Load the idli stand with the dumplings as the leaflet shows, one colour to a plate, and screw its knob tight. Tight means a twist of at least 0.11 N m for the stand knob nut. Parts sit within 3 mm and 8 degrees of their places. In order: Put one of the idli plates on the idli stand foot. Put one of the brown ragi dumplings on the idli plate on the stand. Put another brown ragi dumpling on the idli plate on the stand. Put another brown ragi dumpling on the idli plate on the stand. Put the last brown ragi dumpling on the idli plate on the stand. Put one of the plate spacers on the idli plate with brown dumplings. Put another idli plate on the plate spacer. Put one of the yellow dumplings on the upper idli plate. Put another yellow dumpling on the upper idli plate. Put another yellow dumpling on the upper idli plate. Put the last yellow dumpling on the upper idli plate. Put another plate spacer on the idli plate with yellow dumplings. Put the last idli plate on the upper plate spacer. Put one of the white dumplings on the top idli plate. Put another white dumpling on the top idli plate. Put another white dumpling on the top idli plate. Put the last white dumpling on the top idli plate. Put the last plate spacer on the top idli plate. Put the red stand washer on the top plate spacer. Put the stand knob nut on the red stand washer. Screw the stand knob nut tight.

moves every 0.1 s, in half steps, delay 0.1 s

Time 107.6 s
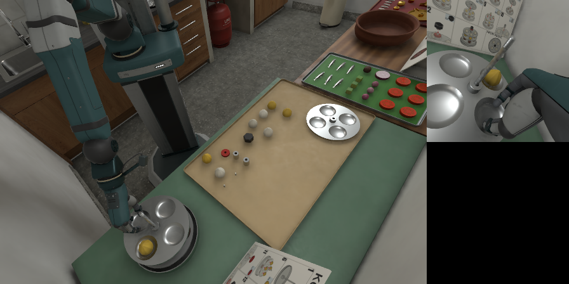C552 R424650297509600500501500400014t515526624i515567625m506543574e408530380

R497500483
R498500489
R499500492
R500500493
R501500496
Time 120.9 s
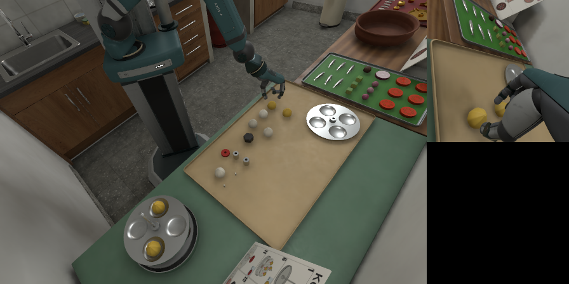C552 R538660426499600491600500493024t515519624i516574625m506544574e468530437

hold
R500508500t500495500i500506500
R501520498
R501532498
R501538498
R500534500
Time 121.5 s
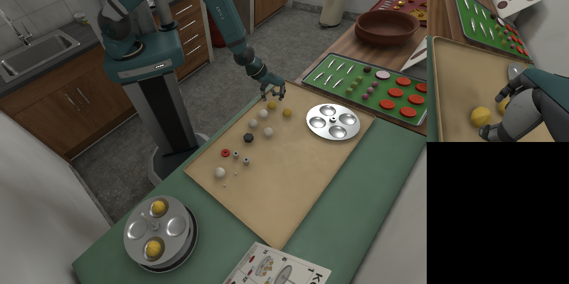C552 R539665426499600491600500492032t515515624i516579625m506544574e471534436

R500524500
R500512500
hold
hold
Rt500505500i500495500
hold
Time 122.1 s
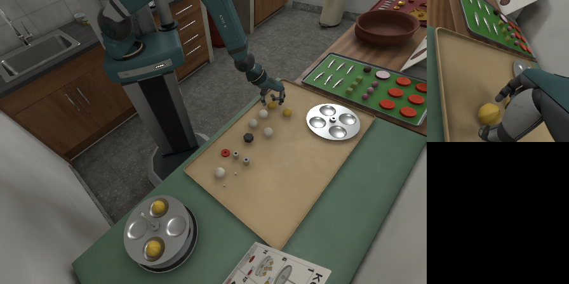C552 R539669426499600491600500492032t515515624i516579625m506544574e473537436

Rt500505500i500495500
Rt500504500i500495500
hold
Rt500503500i500496500
Rt500503500i500496500
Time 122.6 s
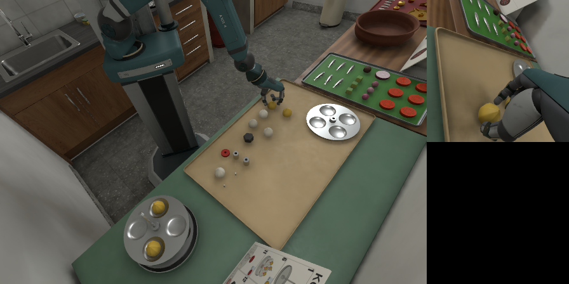C552 R539669426499600491600500492020t516522624i516570625m506544574e473537436

Rt500503500i500496500
Rt500501500i500498500
Rt500505499i500495499m500500498
Rt500509498i501491497m500500497
Rm500500497
Rt501510498i501490498m500500497
Rm500500497
R500498500m500500497
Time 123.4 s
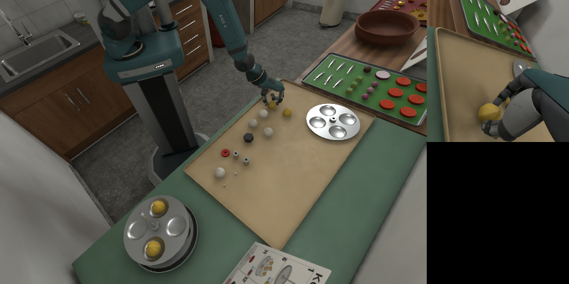C552 R539669426499600491600500492017t515524624i516567625m506544570e473537436

R500482500t501510498m500500497
R498462499
R499438492500502500500m500500497
R498426479500504500500
R497436446500510500500i501491498m500500497
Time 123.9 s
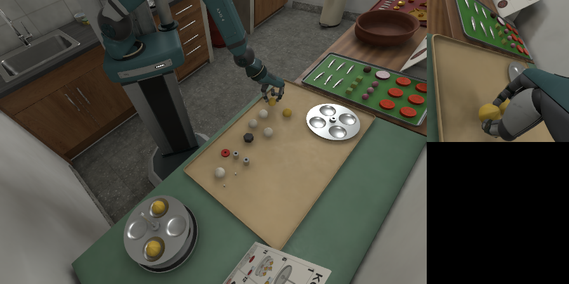C552 R539660424499600491600500491015t516525624i516567625m506544566e467528436

R493458417500516500500
R490476397500520500500
R483486390500522500500t500510498m500501499
R477490388500522500500
R474490388500522500500
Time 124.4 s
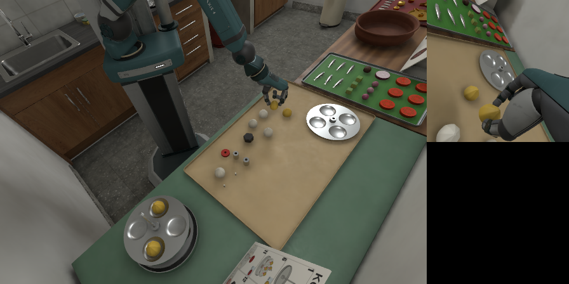C552 R536651401498600492597500475015t515525624i516566625m506544563e462525425

R470492387500522500500
R464492388500522500500
R459492389500522500500
R453492393499520502500
R449492395499520502500
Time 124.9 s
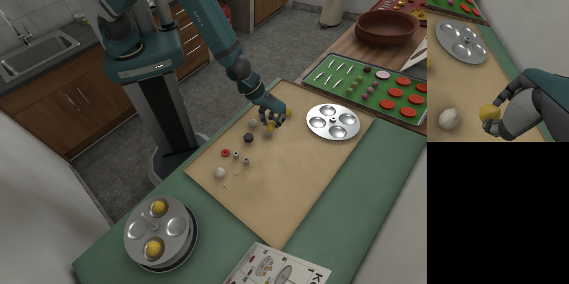C552 R527649373496600493590500456015t515526624i516566625m506545563e456526413

R447492396500520500500
R443492401498522499500
R440490401498520499500
R434492404500520500500
R430492406500520500500
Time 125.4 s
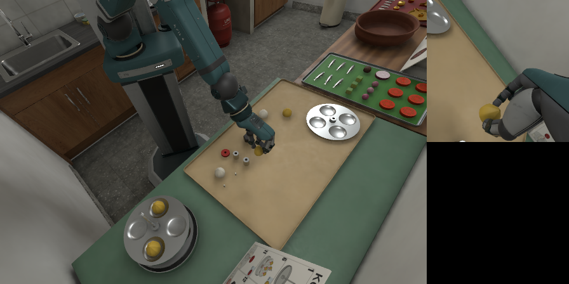C552 R513647348495600493580500440015t515526624i516566625m506545563e448527403

R427492409500520500500
R425492412500520500500
R423492415500520500500
R419490418500520500500
R414490421500520500500
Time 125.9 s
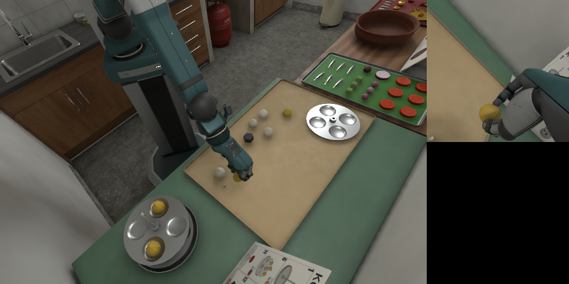C552 R494645325494600495568500426015t515526624i516566625m506545563e439528394

R411492425499520502500
R409494428497520500500
R408492429497520500500t502509498
R404492434500520500500
R404494439500518500500
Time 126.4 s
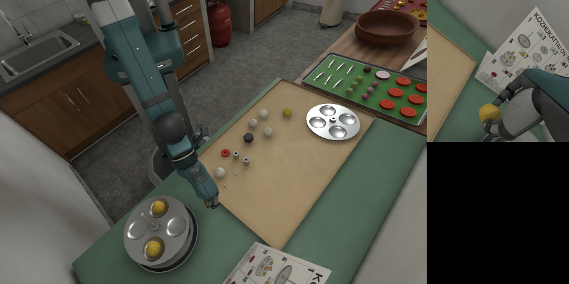C552 R472643306493600495553500415015t515526624i516566625m506545563e428529387

R410498448500518500500t501508498i501493498
R418506456500516500500t501509498i501492498
R445518471
R472526485499504502500
R489520495
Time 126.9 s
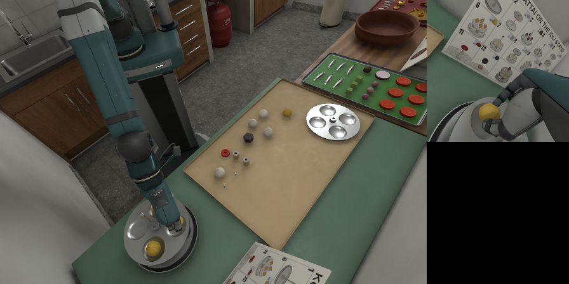C552 R453645295492600497542500409015t516526624i516566625m506545563e422532382

R496506499
hold
hold
R500504500
R500508500
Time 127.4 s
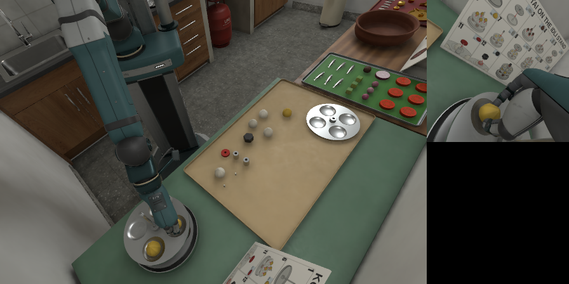C552 R452647295492600496541500409015t516526624i516566625m506545563e422532381

R500508500
R500506500
hold
hold
hold
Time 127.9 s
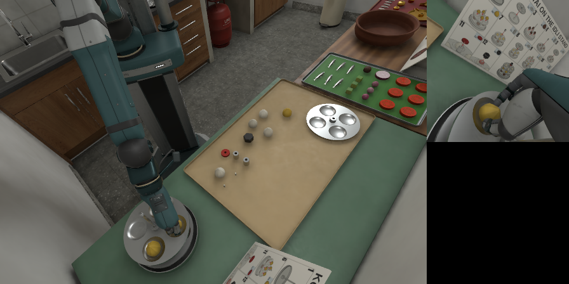C552 R452648295492600496541500409015t516526624i516566625m506545563e422533381

Rt500504499i500496499
Rt500499500i500500501
Rt500498500i500502500
Rt500496500i500504500
Rt500496500
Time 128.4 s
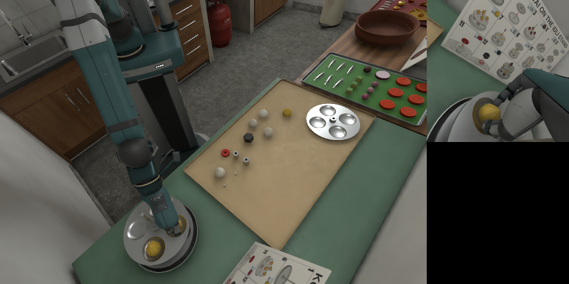C552 R452648295492600496541500409019t516523624i515569625m506545563e422533381

hold
Rt500499500i500502500m500499503
Rt500499500i500503500m500499506
Rm500500506
Rm500500506
